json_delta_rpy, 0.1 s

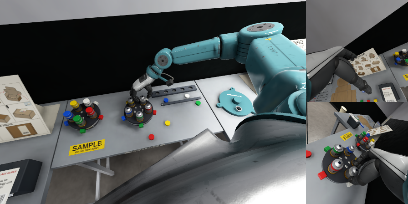R 449 -186 121, 0 -1 -100, 32 95 -1, 38, tips 15 20 125, 24 73 126, 6 73 125. L 446 351 528, 0 0 -100, -100 0 0, 96, tips 15 12 123, 21 -106 124, 4 -106 125. Base. Head -31 54. Camera 104 -38 590, 51 -31 -81, -52 -85 0

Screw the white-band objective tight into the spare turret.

{"right": {"position": {"x": 0.6, "y": -0.3, "z": 0.0}, "rotation": {"roll": -0.1, "pitch": -0.2, "yaw": 9.6}}}
